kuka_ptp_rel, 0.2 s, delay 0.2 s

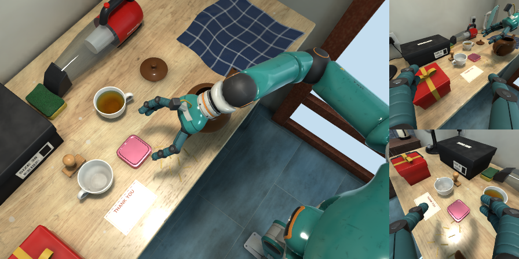R joints 82 43 -40 110 -121 66 -66, 565 39 163, 51 63 -59, 78 -62 2, 99, tips 0 -59 145, 12 58 146, -12 58 146. L joints 20 50 52 126 -87 86 -109, 426 378 214, 75 -53 -39, -61 -79 -11, 126, tips 0 75 145, 12 -74 147, -12 -74 147. Torso joints 434. Camera 352 253 922, 17 -34 -92, -80 -60 8

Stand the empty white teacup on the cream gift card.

R: PTP_REL {A1 2.64, A2 -6.60, A3 -3.10, A4 -9.01, A5 -1.66, A6 -2.35, A7 -1.50}
R: GRIP(98.9)
